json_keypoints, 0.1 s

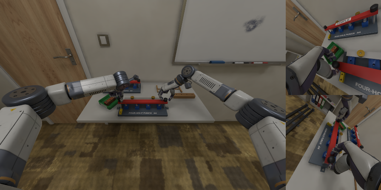R 648 -155 94, 0 0 -100, 18 98 0, 34, tips 15 22 124, 23 72 125, 6 71 126, -10 41 65, -22 39 59. L 647 162 94, 1 0 -100, -76 -64 0, 34, tips 15 -22 125, 24 -71 126, 7 -71 125, -10 -40 66, -21 -39 60. Base. Head 0 38. Camera 135 0 529, 79 0 -62, 0 -100 0
{"right": {"points": [647.5, -155.0, 214.0, 643.0, -182.0, 94.1, 652.6, -128.4, 94.0], "thumb": [15.4, 22.1, 124.2], "index": [23.4, 71.8, 125.1], "middle": [6.3, 71.3, 125.5], "ring": [-10.2, 40.7, 65.5], "little": [-21.5, 39.3, 59.5]}, "left": {"points": [646.5, 161.6, 214.2, 626.7, 144.4, 94.1, 667.6, 178.9, 94.4], "thumb": [14.9, -22.5, 124.6], "index": [24.0, -71.0, 125.7], "middle": [6.6, -71.1, 125.1], "ring": [-9.7, -40.1, 65.9], "little": [-21.0, -38.8, 59.7]}, "base": [0.0, 0.0, 0.000], "head": [0.003, 0.666]}

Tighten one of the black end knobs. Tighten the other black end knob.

{"right": {"points": [647.5, -155.1, 212.0, 654.7, -177.2, 92.1, 640.9, -133.1, 92.0], "thumb": [15.4, 26.1, 124.2], "index": [23.4, 67.8, 125.1], "middle": [6.3, 66.7, 125.5], "ring": [-10.3, 40.7, 65.6], "little": [-21.4, 39.5, 59.6]}, "left": {"points": [647.4, 160.6, 211.2, 638.9, 140.9, 91.3, 655.1, 180.4, 91.2], "thumb": [14.8, -28.1, 124.6], "index": [24.0, -65.5, 125.7], "middle": [6.6, -66.3, 125.1], "ring": [-9.8, -40.7, 65.8], "little": [-21.6, -38.7, 59.7]}, "base": [0.1, 0.0, 0.000]}
